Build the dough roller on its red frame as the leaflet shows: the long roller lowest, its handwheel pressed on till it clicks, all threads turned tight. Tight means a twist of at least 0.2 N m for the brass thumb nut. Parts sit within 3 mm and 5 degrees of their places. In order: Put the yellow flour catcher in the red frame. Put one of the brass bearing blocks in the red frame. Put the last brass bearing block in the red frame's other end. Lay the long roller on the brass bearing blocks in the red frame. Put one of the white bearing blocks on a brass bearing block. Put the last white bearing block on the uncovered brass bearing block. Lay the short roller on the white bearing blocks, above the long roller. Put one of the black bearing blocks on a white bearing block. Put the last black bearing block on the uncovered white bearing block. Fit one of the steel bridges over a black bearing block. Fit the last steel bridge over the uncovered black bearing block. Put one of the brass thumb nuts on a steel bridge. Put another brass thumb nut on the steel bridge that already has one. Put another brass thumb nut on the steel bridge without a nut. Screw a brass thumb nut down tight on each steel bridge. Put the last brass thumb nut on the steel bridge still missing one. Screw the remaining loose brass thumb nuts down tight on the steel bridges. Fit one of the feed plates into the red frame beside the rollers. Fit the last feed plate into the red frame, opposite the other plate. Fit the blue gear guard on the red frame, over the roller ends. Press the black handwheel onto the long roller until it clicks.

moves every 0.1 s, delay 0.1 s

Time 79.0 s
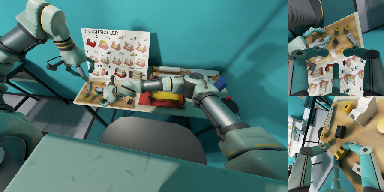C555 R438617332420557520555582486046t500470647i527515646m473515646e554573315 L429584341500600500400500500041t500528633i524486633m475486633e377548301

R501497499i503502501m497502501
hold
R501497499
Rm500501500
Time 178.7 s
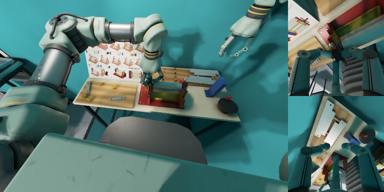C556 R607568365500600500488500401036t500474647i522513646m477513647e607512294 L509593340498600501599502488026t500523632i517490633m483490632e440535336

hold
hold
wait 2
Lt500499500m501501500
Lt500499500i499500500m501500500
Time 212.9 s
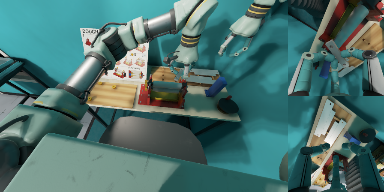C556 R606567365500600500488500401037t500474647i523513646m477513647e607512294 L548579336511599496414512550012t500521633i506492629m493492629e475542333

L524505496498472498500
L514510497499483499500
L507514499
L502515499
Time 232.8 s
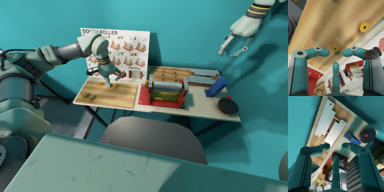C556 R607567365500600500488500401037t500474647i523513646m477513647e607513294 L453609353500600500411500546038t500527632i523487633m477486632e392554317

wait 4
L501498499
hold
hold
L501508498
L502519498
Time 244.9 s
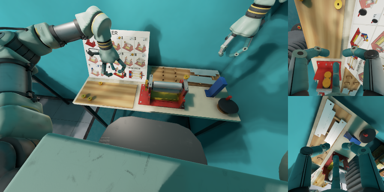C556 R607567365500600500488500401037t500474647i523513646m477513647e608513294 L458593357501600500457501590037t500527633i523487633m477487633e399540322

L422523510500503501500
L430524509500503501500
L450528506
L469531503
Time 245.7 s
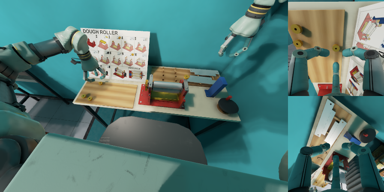C556 R607567365500600500488500401037t500474647i523513646m477513647e608513294 L428609361500600500461500592037t500527633i523487633m477487633e382547307

hold
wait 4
L502498499
hold
hold
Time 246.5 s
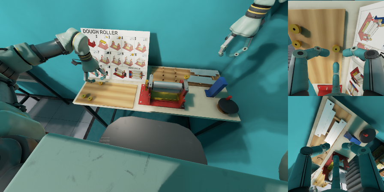C555 R607567365500600500488500401037t500474647i523513646m477513647e608513294 L428610361500600500461500592037t500527633i523487633m477487633e382548307

hold
hold
L501509499
L502519498
L502529498
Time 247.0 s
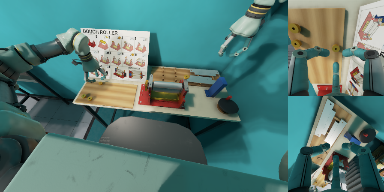C555 R607567365500600500488500401037t500474647i523513646m477513647e608513294 L429611361500600500461500592037t500527633i523487633m477487633e382548308

L501531498
L501526499
L500519499
L501510498
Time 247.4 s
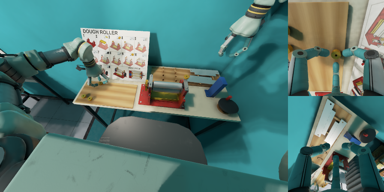C556 R607567365500600500488500401037t500474647i523513646m477513647e608513294 L429620361500600500461500592037t500527633i523487633m477487633e383552308

hold
hold
Lt500494500i496502500m504502500
L500499499t500493500i495502500
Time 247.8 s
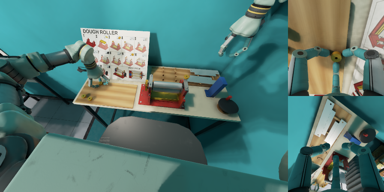C555 R607567365500600500488500401037t500474647i523513646m477513647e608513294 L429622361500600500461500592037t500526633i523487633m477487633e383553308

Li495502500m504503500
Lt500497500i495502500m504503500
Lt500497500i496503500m504503500
Lt500497500i496503500m505502500
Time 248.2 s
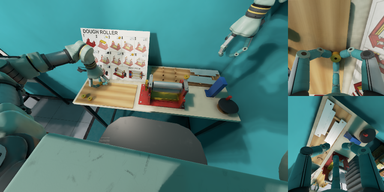C555 R607567365500600500488500401037t500474647i523513646m477513647e608513294 L429622361500600500461500592024t500520633i517489633m482490633e383554308

Lt500502500i500500499m505502500
Lt500499498i498502498m502501498
Lt500497497i495503496m504502496
Lt500495497i493504496
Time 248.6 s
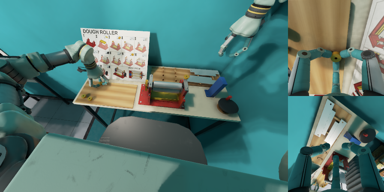C555 R607567365500600500488500401037t500474647i523513646m477513647e608513294 L429622361500600500461500592022t500520633i517490633m485492633e383554308

Lt500496498i494503497
hold
Lm504502498
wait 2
L503488498
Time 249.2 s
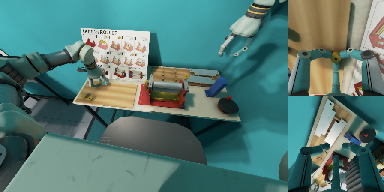C555 R607567365500600500488500401037t500474647i523513646m477513647e608513294 L429622361500600500461500592020t500519632i516490632m485492632e383554308

L508477497501503500500
L523468493501509500500
L539464489500517500500
L556463484500524500500
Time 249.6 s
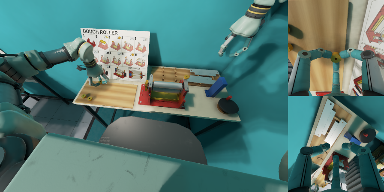C556 R607567365500600500488500401037t500474647i523513646m477513647e608513294 L431617360500600500463500593020t500519632i516490632m485492632e383552308

L566461482500529500500
L570460480500531500500
L572459480500532500500
L572459480500532500500
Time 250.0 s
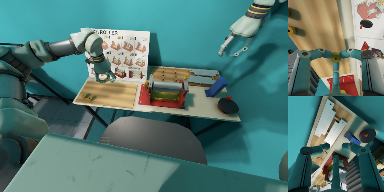C556 R607567365500600500488500401037t500474647i523513646m477513647e608513294 L449606355500600501490499600020t500519632i516490632m485492632e390546316

L572459479501532500500
L572460479501532500500
L573461479501531500500
L574465479500531500500
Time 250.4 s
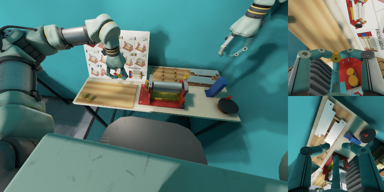C556 R607567365500600500488500401037t500474647i523513646m477513647e608513294 L472594349500600501525499597020t500519632i516490632m485492632e405538325

L576469478500532500500
L578475478500532500500
L579480478501532500500
L580486477501532500500
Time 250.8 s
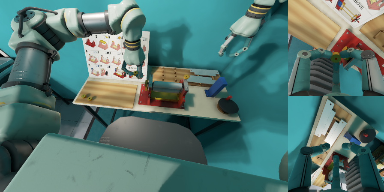C556 R607567365500600500488500401037t500474647i523513646m477513647e607513294 L495584343500600501556499583020t500519632i516490632m485492632e425530332

L580490477501532500500t500497499i495504497
L580492477500532500500
L580493477500531500500
L579493478501531500500
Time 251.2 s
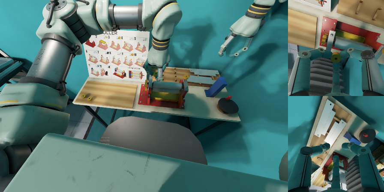C556 R607567365500600500488500401037t500474647i523513646m477513647e607513294 L520580336500600502581499559020t500519632i516491632m485492632e450525335

L575493478501530500500
L566494481501527500500t500496498i494504497m504503498
L555496483501523500500i493505496m505503497
L540501488500516499500t500495497m506503497
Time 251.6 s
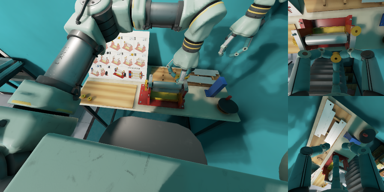C556 R606567365500600500488500401037t500474647i523513646m477513647e607512294 L544579330500600502596500530020t500519633i516491632m485492632e474521330

L527507491500511499500
L514512495500506499500
L507515497m505503497
L502515498t500497498i495504497m503502498
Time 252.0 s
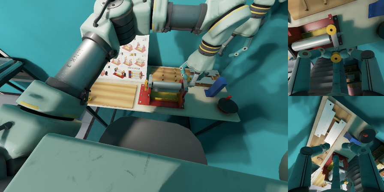C555 R606567365500600500488500401037t500474647i523513646m477513647e607512294 L555580327500600502599500515020t500519632i516491632m485492632e484522327

L500512499
L499508499
hold
hold
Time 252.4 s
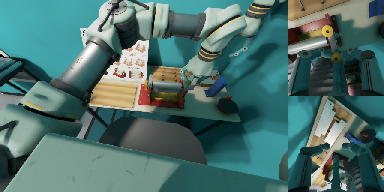C556 R606567365500600500488500401037t500474647i523513646m477513647e607512294 L556585327500600502599499514020t500519632i516491632m485493632e485525327

hold
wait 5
L497498499
L496498499
hold
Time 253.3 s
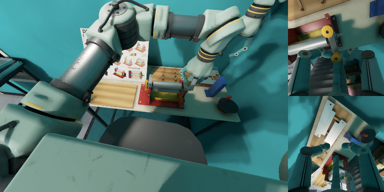C555 R606567365500600500488500401037t500474647i523513646m477513647e607512294 L556585327500600502599499514020t500519632i516491632m485493632e485525327

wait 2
L499499499
hold
L499500498
L498502498
L498504497501500499500
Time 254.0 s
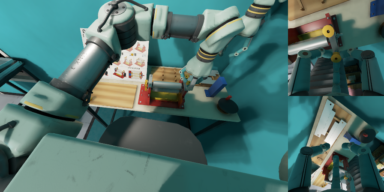C555 R606567365500600500488500401037t500474647i523513646m477513647e607512294 L555585327500600502599499514020t500519632i516491632m485493632e485525327

L498505498
L498506498
L498506499500500500500
L498506499
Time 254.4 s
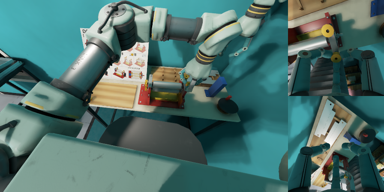C555 R606567365500600500488500401037t500474647i523513646m477513647e607512294 L555587327501600503599498514020t500519632i516491632m485493632e484526328

L498505499
L499504499
L499503499
L499501499
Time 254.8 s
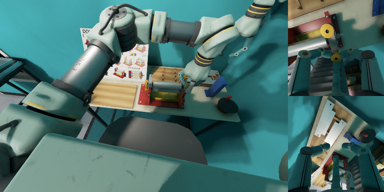C555 R606567365500600500488500401037t500474647i523513646m477513647e607512294 L555589327501600503599499514020t500519632i516491632m485493632e484528328

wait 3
Lt500498499i497503498m502501499
Lt500499500i499501500m501500500
Lt500501500i501499500m499499500
Lt500503500i502499500m498499500
Lt500504500i503498500m497498500
Lt500505500i504498500m495497500
